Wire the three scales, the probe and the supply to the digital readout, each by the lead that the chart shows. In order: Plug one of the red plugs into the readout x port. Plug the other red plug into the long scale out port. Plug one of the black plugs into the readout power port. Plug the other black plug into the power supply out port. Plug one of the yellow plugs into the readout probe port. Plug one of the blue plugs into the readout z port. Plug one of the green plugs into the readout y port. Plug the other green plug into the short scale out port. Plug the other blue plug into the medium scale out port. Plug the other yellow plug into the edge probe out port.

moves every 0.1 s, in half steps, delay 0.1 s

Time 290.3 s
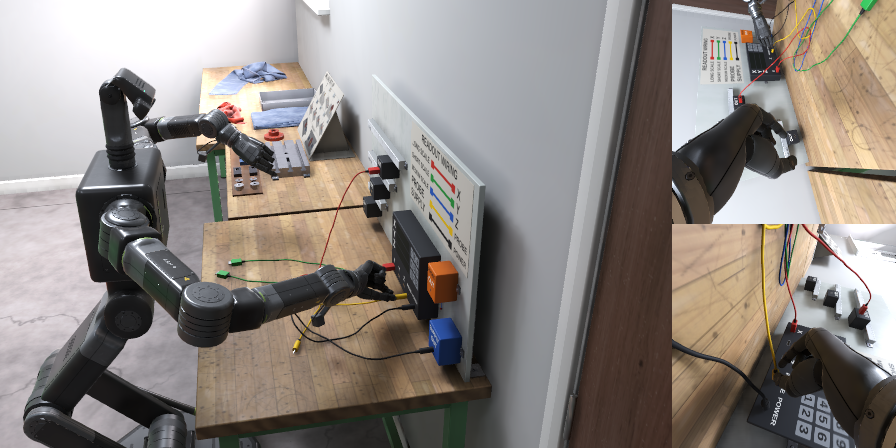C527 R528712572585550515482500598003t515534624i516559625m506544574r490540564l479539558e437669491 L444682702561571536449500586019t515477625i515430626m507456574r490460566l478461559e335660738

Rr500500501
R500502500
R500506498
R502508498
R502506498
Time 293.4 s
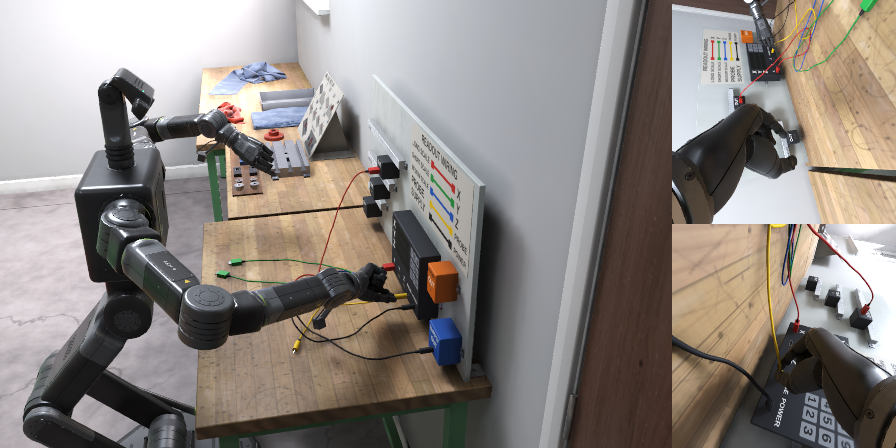C527 R529714572585550516482500598000t516539624i516555625m507545563r490542556l478542551e437671492 L443681701561570536449500586019t515477625i515430626m507456574r490460566l478461559e335660738

R522498504
hold
R520498501500502498500
hold
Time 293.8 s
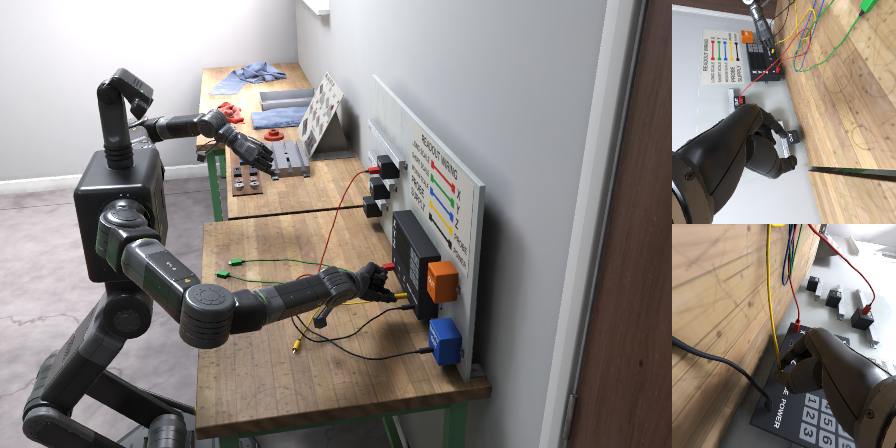C527 R529714572585550516482501598000t517539624i516555626m507545563r490543556l478542551e438671492 L443681701561570536449500586019t515477625i515430626m507456574r490460566l478461559e336660738

hold
R522496500
R524496500498502498500
hold
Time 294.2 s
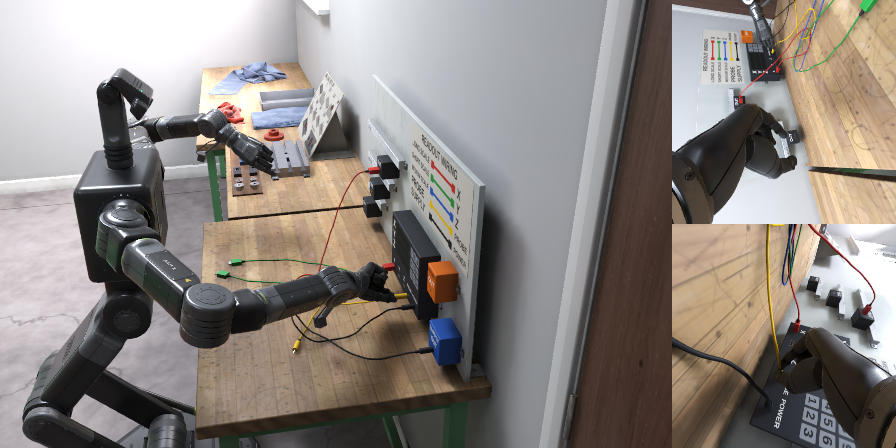C527 R529714572585550515482501598000t518539624i516555626m507545563r490543556l478542551e438671493 L443681701561570536449500586019t515477625i515430626m507456574r490460566l478461559e336660738

R527496499
hold
hold
R529496499
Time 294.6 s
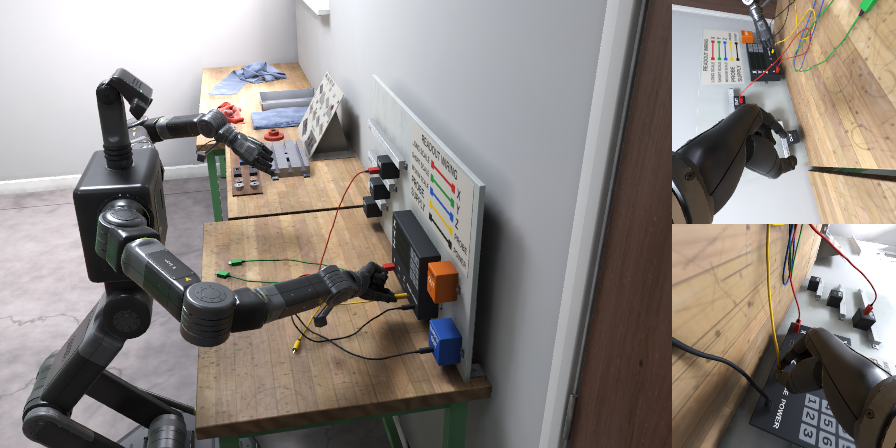C527 R529714572585551515482501598000t518539624i516555626m507545563r490543556l478542551e439670493 L443681701561570536449500586019t515477625i515430626m507456574r490460566l478461559e336660738

R531496499t498511496i502488495
R533496498499502496500t497506498i501493497m500499502r500500501l500500501
R533496498i501493498m500499503r500499502l501499502
hold
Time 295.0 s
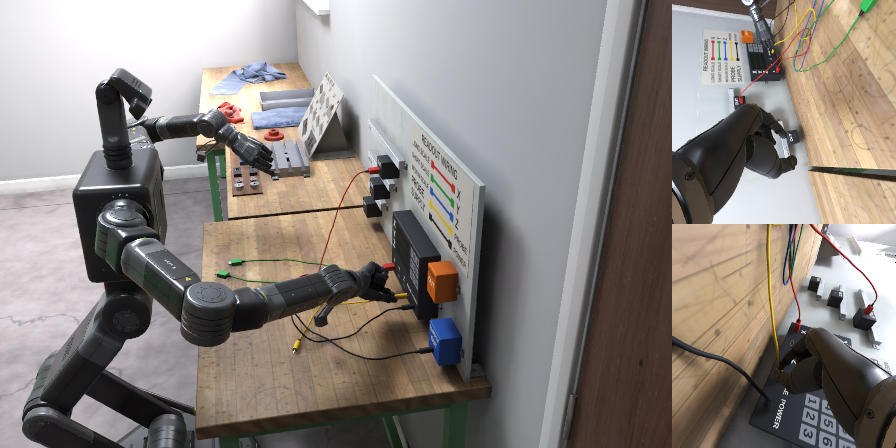C527 R529714573585551515482502598000t519538624i516555625m507545564r490543557l478542552e439671493 L443681701561570536449500586019t515477625i515430626m507456574r490460566l478461559e336660738

Rm500500503r500499503l501499502
R533496498
hold
hold
R531494497499502496500m500499501l500500501
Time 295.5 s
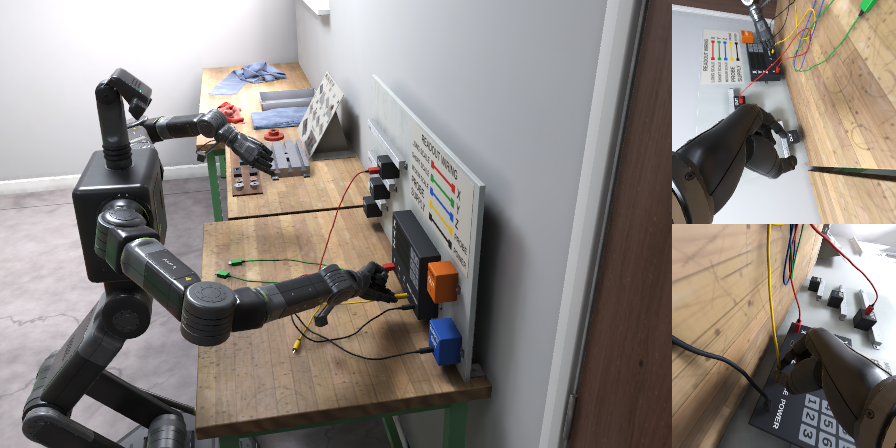C527 R529714573585551515482502598000t519538624i516554625m507544567r490541560l479540554e439671493 L443681702561570536449500586019t515477625i515430626m507456574r490460566l478461559e336660738

R531494497497502495500r500500501e507488505
R529494495497502495500t497507498e509484506
R529494495497502495500e507488505
R529494495497502495500e505496505
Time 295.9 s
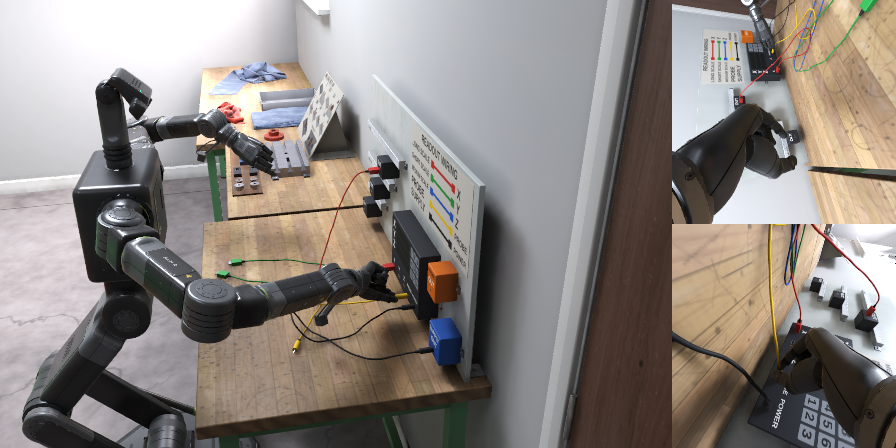C527 R530714572585551514481504598000t519538624i517554625m507543568r490541560l479540555e440668493 L443681702561570536449500586019t515477625i515430626m507456574r490460566l478461559e336660738

R521498498496502497500
Rm500500501
hold
hold
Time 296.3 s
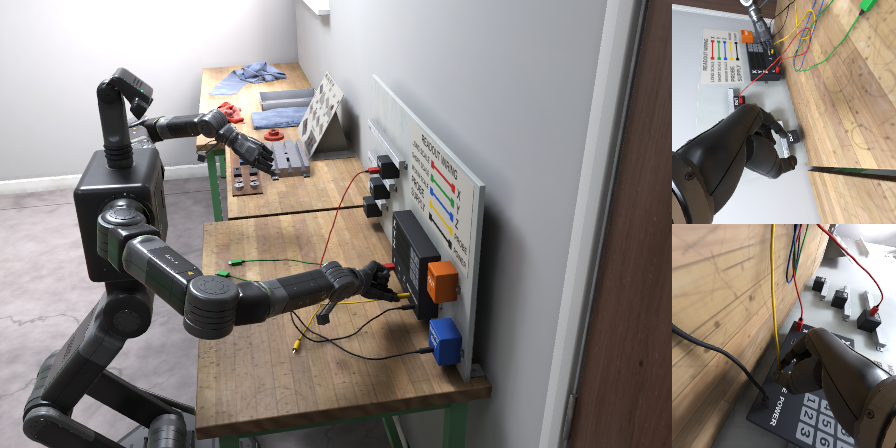C527 R531713572585551513482507598000t518537624i516554625m507543568r490541561l479540555e440667494 L443681702561571536449500586019t515477625i515430626m507456574r490460566l478461559e336660738

R514498498
R509498497
R504498499
R500498500500500500500
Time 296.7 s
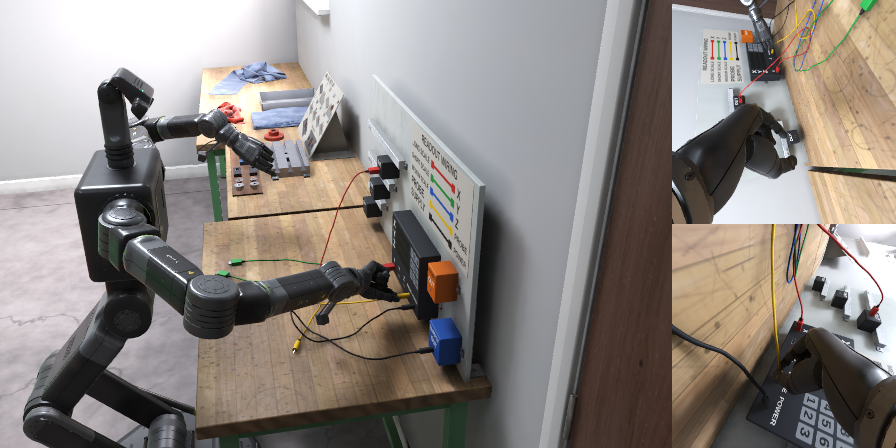C527 R530713572586550512482507598000t518537624i516554626m507543569r490541561l479540555e440667493 L444682702561571536449500586019t515477625i515430626m507456574r490460566l478461559e336660738

R500498500
R500498500t499510497i502492497m500500499
Rt499511497i502491497
Rt499512496i502489496m500501498r500500499l500500499
Rt499513495i501488495
Rt500515495i502487495m500500498r500501498
Ri502486494m500500498l500501499
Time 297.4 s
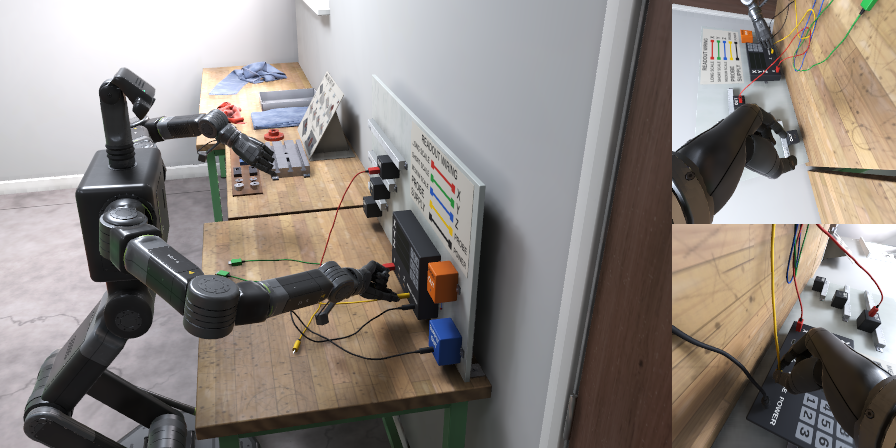C527 R530713572586550512482507598000t517537624i517554625m507544566r490542559l478540554e439666493 L444681701561571536449500586019t515477625i515430626m507456574r490460566l478461559e335660738

Rt499514495i502488495m500500499l500500499
Rt499506498i501495498m500500502r500500502l501500502
Rt498498500i499504500m500497505r500497504l501499504
Rt498495500i499507500m500499507r500497504l500500504
Rt498495500i499507500r500498504
Rt498496500m499501504l500500502
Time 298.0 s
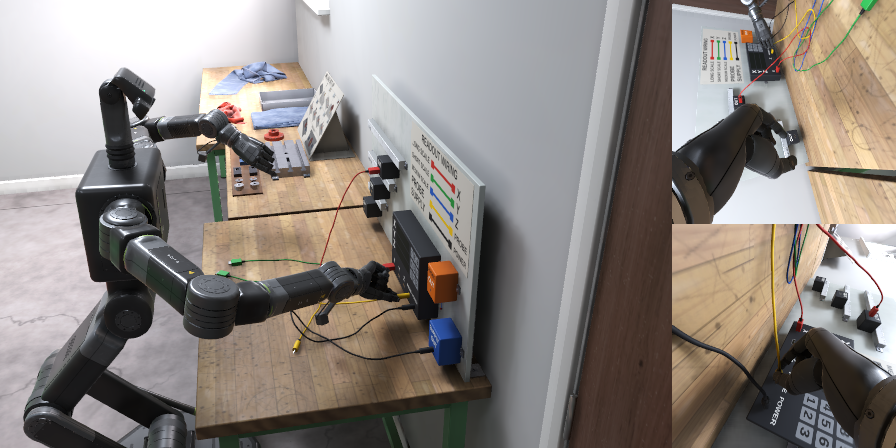C527 R530713572586550512482507598000t516535625i516557625m507542571r490540562l479540557e439666493 L444681701561571536449500586019t515477625i515430626m507456574r490460566l478461559e335660738

Rt500499500i500502500
Rr500501502l501499502
R486492498502500502500t500499500l500499501
R467476494t500499500
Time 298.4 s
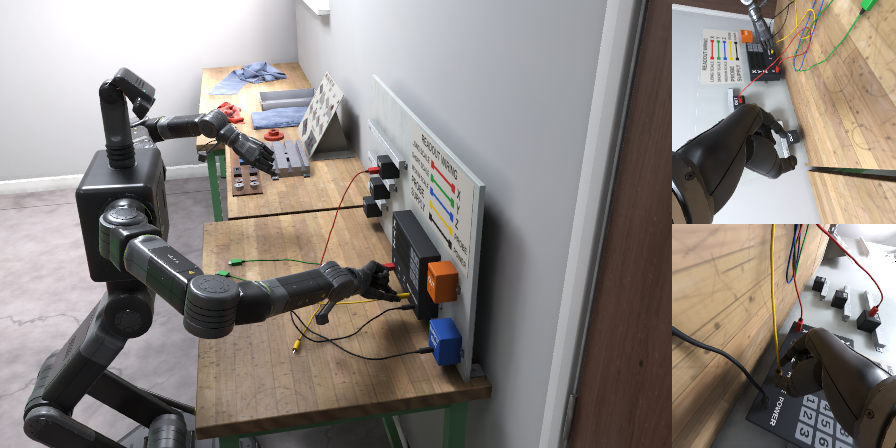C527 R530713572586550512482507598005t515532624i516561625m506543575r490540565l479540559e439666493 L444682702561571536449500586019t515477625i515430626m507456574r490460566l478461559e335660738

R443460490503504509500
R425450489507508519500
R424456493506514521500t500495500i499506500
R441476500505520515500t500491500i499510500
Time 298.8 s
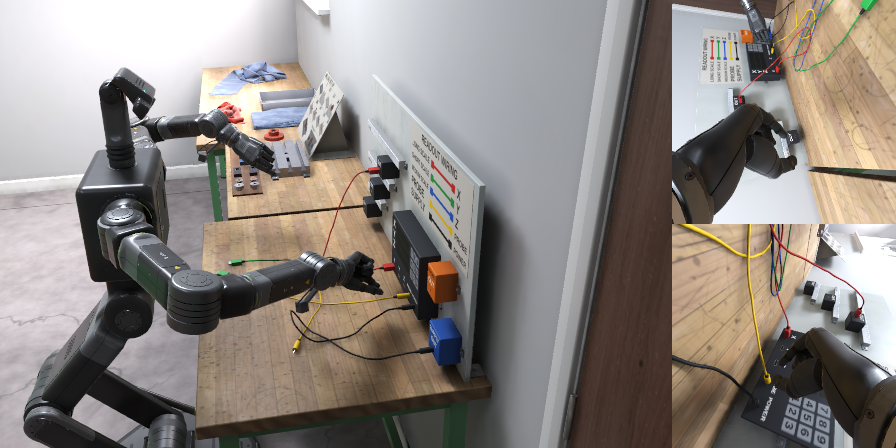C527 R518705570581557511485502599006t515531624i516561625m506543575r490540566l478539560e434660487 L444682702561571536449500586019t515477625i515430626m507456574r490460566l478461559e335660738

R456490507503524509500
R466496510501528504500i500505500
R465496512502534502500
R465498512502540500500
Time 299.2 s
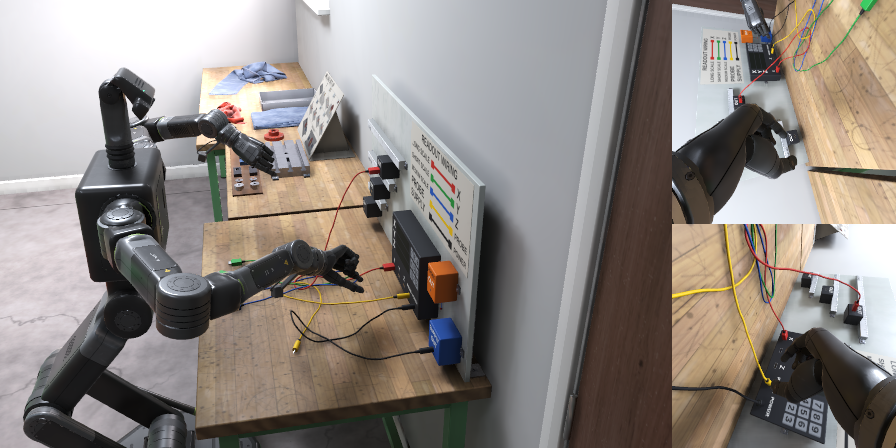C527 R508704571579561498503501600019t515523624i515571625m506543575r490540566l478539560e429659484 L444682702561571536449500586019t515477625i515430626m507456574r490460566l478461559e335660738

R463496514502540500500
R463498514500540500500
R463498514500540500500
R463500512500540500500
